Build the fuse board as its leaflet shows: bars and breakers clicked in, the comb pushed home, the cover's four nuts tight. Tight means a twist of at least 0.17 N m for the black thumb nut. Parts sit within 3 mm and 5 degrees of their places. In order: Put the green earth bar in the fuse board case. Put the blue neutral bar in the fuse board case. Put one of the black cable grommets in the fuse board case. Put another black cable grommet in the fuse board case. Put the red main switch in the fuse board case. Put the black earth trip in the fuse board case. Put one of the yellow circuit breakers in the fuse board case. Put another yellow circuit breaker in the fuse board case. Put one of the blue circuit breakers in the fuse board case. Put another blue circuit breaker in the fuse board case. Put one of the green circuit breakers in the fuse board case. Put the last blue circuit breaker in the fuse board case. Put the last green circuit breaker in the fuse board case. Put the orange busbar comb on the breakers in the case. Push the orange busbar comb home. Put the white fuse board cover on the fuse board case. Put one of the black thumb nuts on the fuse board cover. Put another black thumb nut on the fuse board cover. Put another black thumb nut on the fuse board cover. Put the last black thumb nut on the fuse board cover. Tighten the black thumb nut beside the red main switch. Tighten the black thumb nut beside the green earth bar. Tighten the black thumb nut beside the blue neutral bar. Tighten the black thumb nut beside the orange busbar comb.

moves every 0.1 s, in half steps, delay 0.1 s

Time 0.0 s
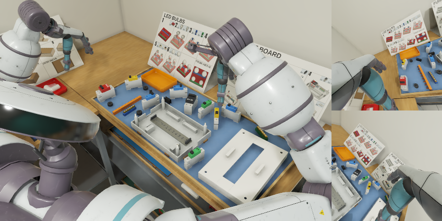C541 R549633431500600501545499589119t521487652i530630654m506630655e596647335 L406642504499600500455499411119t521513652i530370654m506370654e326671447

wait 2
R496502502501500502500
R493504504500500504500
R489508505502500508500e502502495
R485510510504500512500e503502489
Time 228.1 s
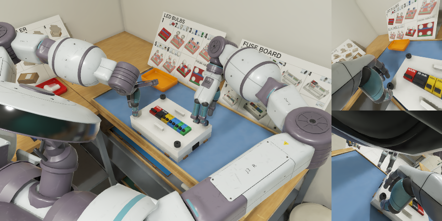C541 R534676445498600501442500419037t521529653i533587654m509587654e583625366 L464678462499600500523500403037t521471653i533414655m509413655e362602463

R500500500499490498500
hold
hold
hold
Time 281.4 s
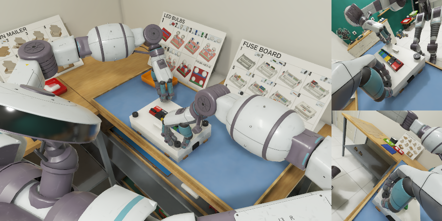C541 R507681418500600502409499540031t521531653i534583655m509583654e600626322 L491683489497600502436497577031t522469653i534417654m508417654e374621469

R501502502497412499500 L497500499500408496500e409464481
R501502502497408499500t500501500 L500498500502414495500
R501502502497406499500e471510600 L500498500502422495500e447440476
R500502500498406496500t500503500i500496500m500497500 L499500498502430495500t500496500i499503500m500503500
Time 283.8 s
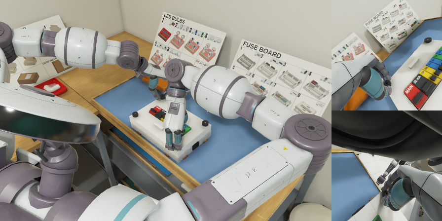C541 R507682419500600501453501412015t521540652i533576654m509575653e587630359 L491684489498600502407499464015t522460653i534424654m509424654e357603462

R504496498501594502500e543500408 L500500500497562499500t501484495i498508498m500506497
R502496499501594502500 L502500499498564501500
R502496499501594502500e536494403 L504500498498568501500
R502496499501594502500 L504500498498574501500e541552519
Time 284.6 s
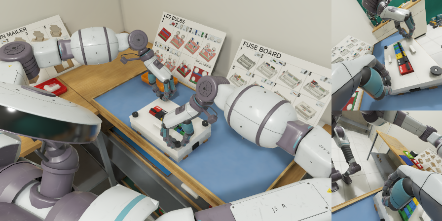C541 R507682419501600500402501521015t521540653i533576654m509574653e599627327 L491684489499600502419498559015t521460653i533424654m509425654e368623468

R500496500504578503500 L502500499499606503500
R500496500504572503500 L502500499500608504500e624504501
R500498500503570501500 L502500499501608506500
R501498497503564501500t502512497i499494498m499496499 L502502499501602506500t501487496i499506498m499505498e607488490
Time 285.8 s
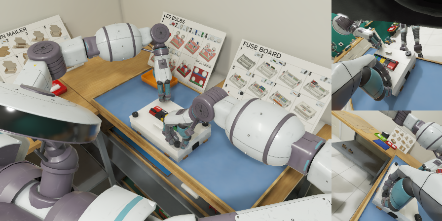C541 R507681418501600502418499557022t521536653i534580655m509577653e600626318 L491683489498600502457498590023t521464653i533421654m509421654e382623470

R500500500498416501500t500496500i500504500 L497498499501400497500t500505500m500495501e392476486
R498502501498412501500i500502500e486520582 L497500499500404496500e405464481
R499502503497410499500 L497500499502410495500m500499500
R499500503497406499500e472508600 L498498501502420495500m500499500e443446477
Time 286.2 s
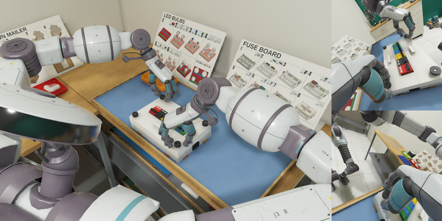C541 R507681418499600503400499507034t521531653i534585655m509585654e599630329 L491684489496600501412496547034t521470653i533415654m509415654e367618467

R500504500497404499500t500502500i500498500m500498500 L500502500502428495500t500498500i500502500m500502500
R501502502499406498500t500506500i500494500m500495500e464504597 L501500502503434496500t500494500i500505500m500506500
R498502501498408496500t500509500i500491500m500492500 L500500500503438496500t500491500i500508500m500509500
R498502501498410496500t500509500i500495500m500495500e458496589 L497498499503440496500t500490500i500505500m500505500
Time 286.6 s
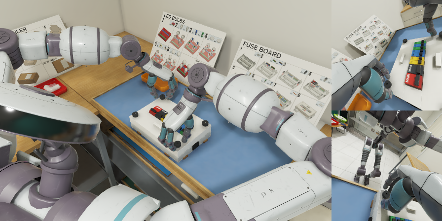C541 R507681419498600503424500435027t521534653i534581655m509582654e591633353 L491684489497600501401498488027t521466653i533418655m509419655e359602462

R498504501498412496500t500503500i500494500m500495500 L496500497502442499500t500497500i500505500m500505500e501464488
R497502499498426496500t500499500i500499500m500501500e466478560 L499500498502452499500t501501500i500501500m500501500e497500499
R498502501498460496500t500503499i499497499m500498499 L500502500502474499500t501496499i500503499m500503499
Rt500511497i499495498m500496498 Lt502488496i499505498m500506497
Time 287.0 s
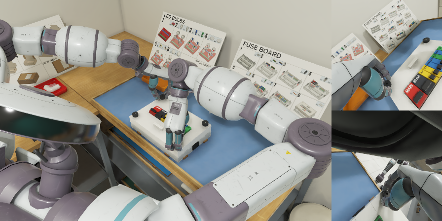C541 R507682418498600502467501405018t522538653i534577655m509577654e585631363 L491683489498600501411498455019t521462653i534423655m509423655e359599461

Rt501514496i499492498m500493498 Lt502485496i499506498m500507497
Rt500510497i499494498m500496498 Lt501491497i499504498m500504498
Rt500510497m500495498 Li499504499
hold
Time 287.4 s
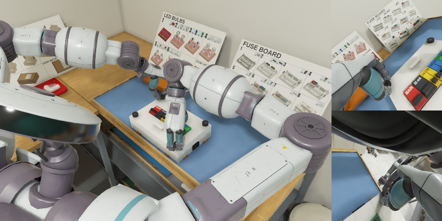C541 R507682419499600501472501404016t522540652i534576654m509576654e584630365 L491684489498600501412499452016t521460652i534423654m509425654e358599461

hold
R499500498
hold
Lt501489497i499506498m499505498
hold
R500500500500502500500
R500500500500532500500e513498477 L500500500500520500500t501490498i499505499m500504499
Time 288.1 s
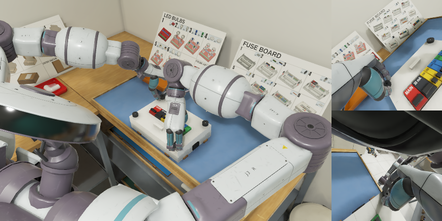C541 R507682419499600501472501404016t522540653i534576654m509576654e584630365 L491684489498600501412499452016t521461652i533424654m508425654e358599461

R500498500500570500500 L500500500500544500500e489542510
R500498500500590500500 L500498500500558500500
R500498500501592502500e540500416 L502500499498562501500t500488497i499506498m500504498
R500498500501592502500t501513496i499493498m499495498 L503500496498564501500t501486496i499507498m500506498
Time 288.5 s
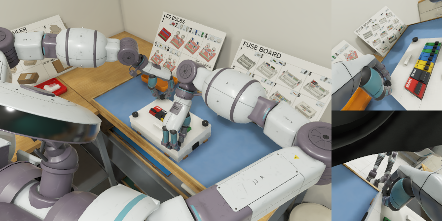C541 R507682419501600501429501430016t521540652i534576654m509576654e589630356 L491684489498600502402499482015t521460653i533423654m509425654e356606462

R500498500502592504500e537496402 L503498496498566501500t501485496i499508498
R500498500502592504500 L504500498498570501500t502484495i499508498m500507497
R497496499502594504500t501511497i498494498m500496499e527488403 L503500496496578502500e552548518
R497498499501594502500t501514496i498493498m500495499 L501500497496588502500
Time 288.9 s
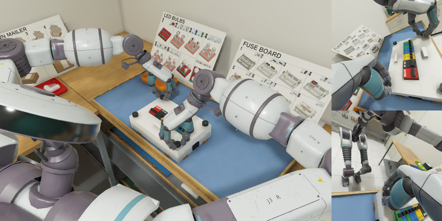C541 R507682418501600501400501491015t522540652i534576654m509575653e596629337 L491684489499600502405498532015t521461653i533425654m509426654e360618466

R498496501503588501500t501516496i498492498e513480417 L501500497497596504500e593536520
R500498500504582503500t501517495m500495498 L501500497499602503500e609524516
R500498500504576503500 L501500497499604503500e617510509
R501498502501572502500m500496498 L502500499498604505500
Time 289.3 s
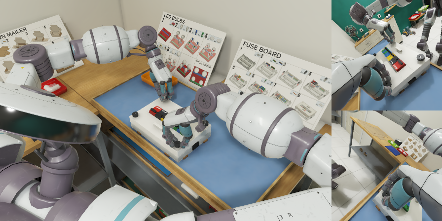C541 R507682418501600500418500558015t521540653i534575655m509575654e600623317 L491684489501600501458499591015t521461653i533425654m509427654e383627470

R501500502501568502500 L502500499501604506500e620498497
R500500500503568501500 L502502499501606506500
R500500500502552499500t501509498i499496499m500498499 L501502497501584506500t500491498i499504499m500503499e582488489
R501500502502528499500t501500500i500499500m500499500 L500502500501542506500t499500500i500501500m500499500e546480492
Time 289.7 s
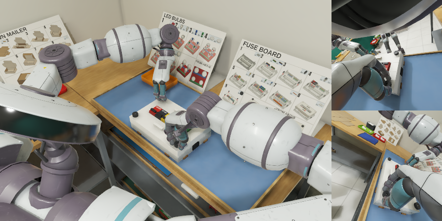C541 R507682418500600501450499587015t520540653i534575655m509575654e600621313 L491684489501600500523500597015t522461653i534425654m509427653e400627470

R501500502502494499500t501499500i500501500m499500500e501496497 L498500501503488505500t499500500i500499500e498468496
R500500500502458499500m500501500 L498500501504434503500t499500500m500499500e448480504
R498498501500438500500t500500499i500501500 L498498501503402501500t500500499i500499500m500499500
R499498503500432500500t499499500i500501500m500502500e502536521 L496498500500394500500t500501500i500499500m500498500
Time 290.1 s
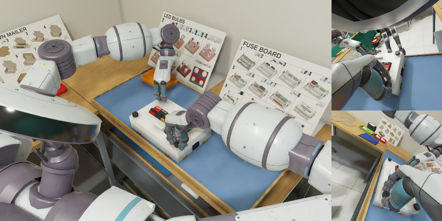C541 R507682418500600502440499580019t522537653i534577655m509576654e600620313 L492684489499600501502499600019t520463653i534423655m509426654e401623469

R499498503498430501500t499495500i500505500m500506500 L496498500499396498500t501504500i500495500m500494500
R500500500497424499500t500492500i500508499m500509500 L497498499501398497500t501508500i500492500m500491501e383494495
R500500500497418499500t500494500 L497496499503400496500i500493500m500492501e388476488
R497502499498414501500t500498500i500504500 L497498499502404495500t500502500
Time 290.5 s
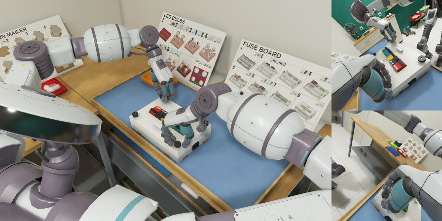C541 R507681418501600502405500531034t521530653i534584654m509584654e600627323 L491683489497600502427497568034t521470653i534416655m509417654e373621469

R498502501498410501500 L497500499502408495500
R501504502497406499500e476518598 L500502500500414496500m500499500e433450478
R501502502497404499500 L500500500500422496500t500499500m500501500
R498500501497404499500t500504500i500496500m500497500e465504603 L498500501503430496500t500495500i500504500m500504500e471432479
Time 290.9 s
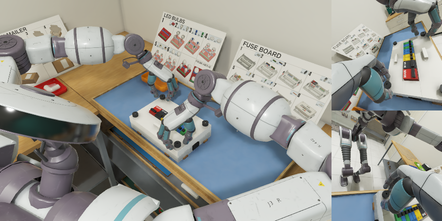C541 R507681419499600503406500465035t521530653i534586655m509585654e595631341 L491683489497600501401497511035t521470653i534415655m509415655e360611465

R497502499497404499500t500508500i500493500m500494500 L498500501503436496500t500492500i500507500m500508500
R498502501498406496500t500510500i500490500m500491500e458496593 L498498501503440496500t500490500i500510500m500505500
R498502501498410496500t500504500i500495500m500496500 L499502498502444499500t500496500i500505500m500505500e503450485
R497500499496416497500t500503500i500495500m500496500e461482572 L499502498502446499500t500501500i500501500m500501500e502484495
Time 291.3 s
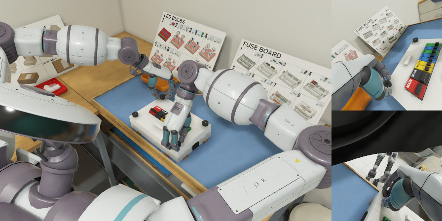C541 R507682419499600503449502414019t521539653i534578655m509578654e588632359 L491683489498600500405498467019t520462653i534423655m509422655e359598461

R497502499497442499500t500499500i499498499m500500501e471480549 L499502498504462498500t502495498i499502499m500503499
R498500501t501507498i499496499m500498499 Lt502488496i499505498m500505497e498504501
R500500500499494498500t501514496i498493498m500495498 L500500500503496501500t502485496i499507498m500507497
Rt502516495i499491497m500493497 Lt501491498i499505499m500504499
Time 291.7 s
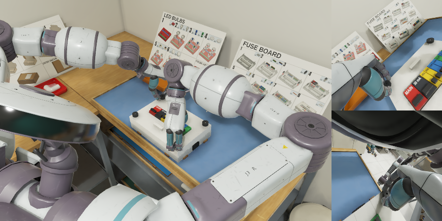C541 R507682419499600502472501404016t521540653i534576655m509577654e584629365 L491684489498600501412499452016t521460652i534424654m509424653e358599461

Rt501511497i499494498m500495498 Lt501491498m500504499
R499500498500502500500t501509497m500496498 L500500500500502500500
R502498499500532500500 L500500500500520500500i499505498
R500498500498570501500m500497499e530500449 L498500501500544500500e485544510
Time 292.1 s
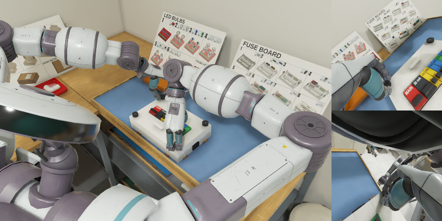C541 R507682419500600501464501407016t521540652i534576654m509576654e585629363 L491684489498600502410499457016t522460653i534424655m509425654e358600461

R500498500498590501500t501511497 L500500500498558501500t500490497i499506498
R500496500501594502500t502513497i499494498m499495498e541498414 L500500500498562501500t500488497i499507498m500505498
R500496500501594502500t502515496i499492498m499494498 L502500499498564501500t501485496i499508498m499506498
R499496498501594502500e537496405 L502498499498566501500
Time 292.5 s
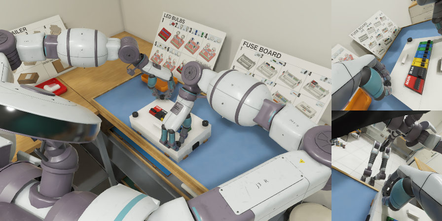C541 R507682419501600501413501450015t521541652i534576655m508575653e593629347 L491684489498600502400498500015t521460653i534424654m509425654e357612464

R499498498502592504500t502516495i498490497m500494498e534494399 L502500499498572501500t501484495i499508497m500507497
R499496498502594504500 L502498499496580502500
R497496499502594504500e522484403 L504498498496586502500e574544521
R497498499504588503500 L504500498496594502500e592530518
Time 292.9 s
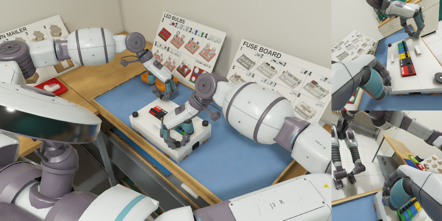C541 R507682419501600500402501517014t521540653i534575655m509574653e599626328 L491684489499600502416498554015t521461653i534425654m509425654e367623468

R497496499503582501500 L502498499499602503500
R498496501503576501500 L502498499497606504500e619514509
R500498500504572503500 L502498499497606504500
R500498500503568501500 L504500498500606504500e620500497
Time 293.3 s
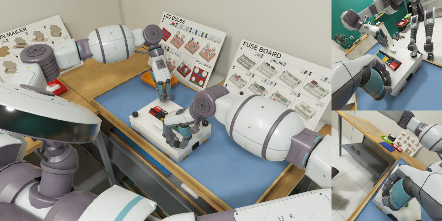C541 R507682418501600500423500563014t521539653i534575654m509573653e600622318 L491684489501600501467499594015t521460653i534425654m509425654e383626470

R500498500502566499500 L502502499500604504500e611494493
R500500500502552499500t501509498i499496499m500498499 L502500499501582506500t500492498i499503499m500503499
R500500500503528501500t501500500i500499500m500499500e498492496 L502500499501542506500t499500500i500499500m500500501
R498500501502494499500t500499500i500501500m500501500 L501500497502490504500t500501500m500499500
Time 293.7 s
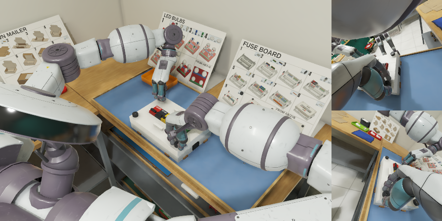C541 R507682418500600501455499589015t521539653i534575655m509574653e600620313 L491684489501600500531500595016t522461653i534425654m509425654e403627469

R498498501502460499500 L499500498501438502500e454498506
R498498501500440500500t500499500i500501500m500501500 L498500501501406502500t500500499i500499500m500499500
R499496503500434500500i500501500m500502500e501532520 L498496501500398500500t500500499m500498500e397498506
R498498501500432500500t500495500i500505500m500506500 L497496499501398497500t500504500i500495500m500494500
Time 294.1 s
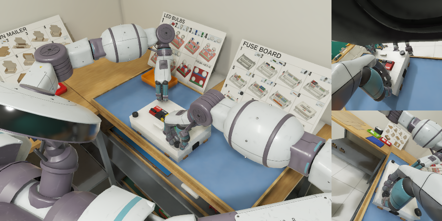C541 R507681418500600502426499568019t522536653i534577655m508575653e600622315 L491684489498600501475498597020t521464653i534423654m509423654e391626470

R500500500498426501500t500492500i500508500m500510501 L497496499500398496500t500507500i500493500m500492500e381492496
R500500500497420499500i499507500 L497498499502398495500t500506501i500493501
R498502501497414499500t500498500 L497498499502402495500t500503501m500496501e395472484
R499502503497412499500 L497498499502408495500i499498500m500498500
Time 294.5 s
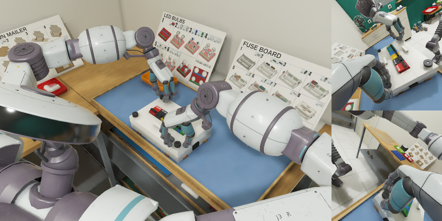C541 R507681418500600502401500516035t521529653i534585655m508585654e599628326 L491684489497600502417496555034t521470653i534415655m509415654e369622468

R501502502497408499500m501501500 L499498498502416495500m500499500
R501504502497404499500e471514600 L500502500500424496500e450448476
R501502502499404498500t500504500i500496500m500497500 L501500502502430495500t500494499i500504500m500504500
R500500500498404496500t500508500i500492500m500493500e461498599 L498498501503434496500t500491499i500507500m500507500
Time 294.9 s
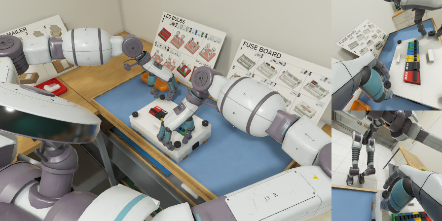C541 R507682419499600503409500458035t521530653i533585655m509586654e595631341 L491684489497600501400497507035t521470654i533415654m509415654e360615465

R497500499498404496500t500511500i500490500m500490500 L497498499503436496500t500489500i500510500m500510500
R497502499498406496500t500504500i500494500m500495500e455496588 L497498499503438496500t501498500i500499500m500501500e496466488
R500504500498414496500t500504500i500499500m500495500e460482575 L499502498502444499500t501494498i500500499m500501499e496502500
R499502503498444496500t500505498i500497499m500498499 L500502500502464499500t502489496i499503498m499503497
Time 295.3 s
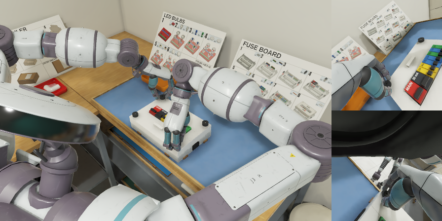C541 R507682418497600502464501407018t522538654i534577655m509577655e586630362 L491684489498600501410498457020t521461653i533420654m509421654e357605462

Rt501512496i499494498m500496498e488486520 Lt502486495i499506498m499505497
R502502499498496496500t501516495i498489497m499493497 Lt502486496i499506499m500506498
R502500499t500512496i498491497m499495497
R502500499499506498500t500510497i499493498m500496498 L503498501502504499500m500504500
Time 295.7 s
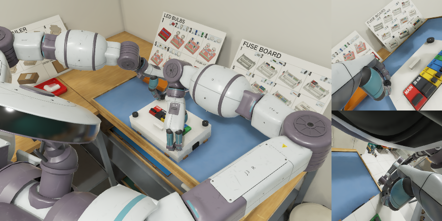C541 R506682419499600501473501404015t522540653i533576655m508575654e584628365 L490684489498600501412499452015t521459652i533422654m509424653e357605462

R500500500500540500500 L503498501500526500500i499506498m500504499
R500498500500576500500e532498443 L503498501501550502500t502486496
R503498501500594500500 L503498501500560500500t501486496i499507498m500505498e493562513
R502498499501598502500t501513497i499492498 L504498498498564501500
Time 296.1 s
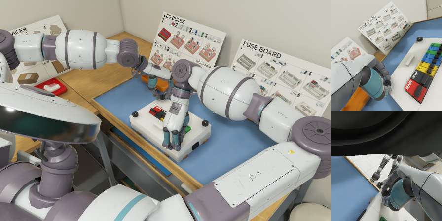C541 R507682419500600501432501426015t521540652i534576655m509576654e589628355 L491684489498600502402499479015t521459652i533423654m509425653e355612463

R500498500501598502500t502514496i498491497m499494498e542502402 L502498499498568501500e514588518
R501498497501596502500t502516495 L503498496498572501500
R499498498502596504500i498491497e531490399 L503498496498578501500
R499496498504596503500t503516495 L503498496498584501500
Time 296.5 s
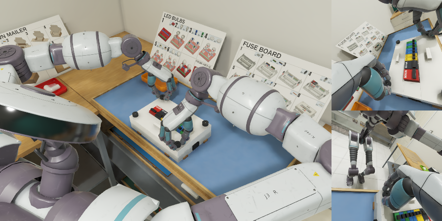C541 R507682419501600500401501489014t521540653i534575655m508574653e597627335 L491684489499600502405498531015t521459652i533423654m509425653e361627467

R499496498504592503500e520482407 L503498496496592502500e585530517
R499498498504586503500 L504498498497598504500
R499498498504580503500 L503498496497604504500e615510510
R500498500503574501500 L503498496498606505500e622498505
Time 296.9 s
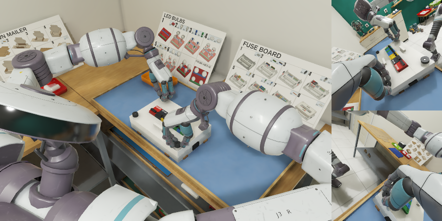C541 R507682418501600501411501545014t521540653i534575655m508573653e599624322 L491684489500600502440499580015t520460652i533423654m509425653e374632470

R498498501501570502500 L503498496500606504500e619486500
R498498501503568501500 L501500497500606504500e614480493
R500500500503564501500t502514496i498493498m500498499 L501502497500600504500t502487497i500504499m500503499e600466489
R499500498502542499500t501505499i499497499m500499500 L501500497501568506500t501495499i500502500m500501500e566466489
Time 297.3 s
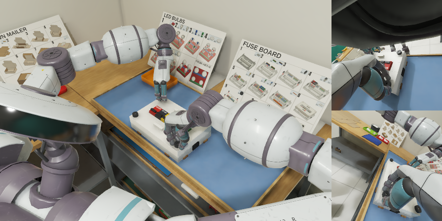C541 R507682418500600501450499586014t521540653i534575655m508573653e600619313 L491684489501600500521499598015t521460652i533424654m509425653e402628469

Rt500499500i500501500m500501500 L499500498501524506500t499500500i499500500m500499500
R498500501501480497500 L497500499502468504500t499500500i499499500e479492502
R498498501500450500500t501499500i500501500m500501500 L497500499501422502500t499500500m500499500
R498498501500436500500m500501500 L497496499502402499500t500500499i500499500m500498500e405502508
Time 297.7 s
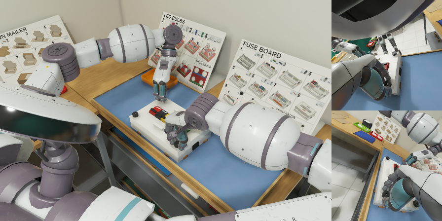C541 R507682418500600501441499581018t521537653i534577655m508575653e600619313 L491684489499600501505499600019t519463653i533422654m509424653e399626470

R498496501500434500500t500498500i500502500m500503500e499536525 L497498499501398497500t501502499i500497500m500497500e390498505
R498498501500430500500t499494500i500507500m500508500 L497496499500398496500t502506499i501493500m500493500e385488499
R501500502498422501500t499492500i500508500m501509501 L497498499500398496500t502507500m500493501
R501500502497418499500t500495500 L497496499500400496500t501505501e390478487
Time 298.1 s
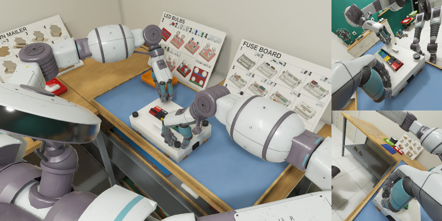C541 R507681418500600503409499540031t521532653i534583655m508582654e600625320 L491683489497600502436497577031t521468652i533416654m509417653e377624469

R498502501497414499500t500499500m501503501 L497500499500404496500i500499501
R499502503497410499500 L498498501502410495500t500500501i500499501m500499501e418460481
R501504502497406499500m500501500 L499502498502418495500
R503502501497404499500t500502500i500498500m500498500e469508601 L500498500502426495500t500498500i500502500m500501500e453446479
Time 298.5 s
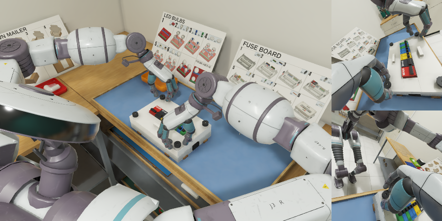C541 R507682419499600503401500485034t521530653i534585655m509585655e598629333 L491684489497600501404497528035t521470653i534415655m509415655e364618467

R501500502498404496500t500505500i500494500m500495500 L500498500503432496500t500495500i500505500m500505500
R498500501498404496500t500509500i500491500m500492500e459498600 L498498501503436496500t500492500i500508500m500508500
R498502501498406496500t500510500i500494500m500495500 L498500501503440496500t500493500m500505500
R500504500498408496500t500504500i500494500m500495500e457496583 L497500499504440498500t500495500i500506500m500506500e496478493
